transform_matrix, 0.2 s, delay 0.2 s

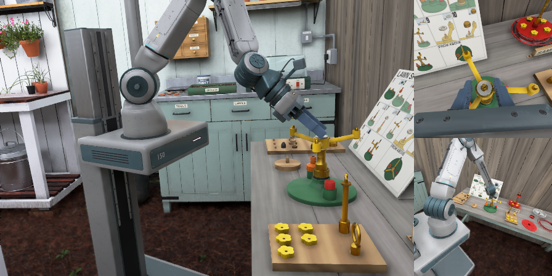R 620 5 161, 72 16 -67, 22 -98 1, 39. Base. Camera 810 -814 365, -52 82 -25, 85 52 -7
matrix: 0.657 0.219 0.721 0.620 0.153 -0.976 0.157 0.005 0.738 0.007 -0.675 0.161; gripper: 0.039
base: 0.000 0.000 0.000

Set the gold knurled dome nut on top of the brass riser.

matrix: 0.501 0.534 0.681 0.563 0.588 -0.787 0.184 0.066 0.635 0.309 -0.709 0.165
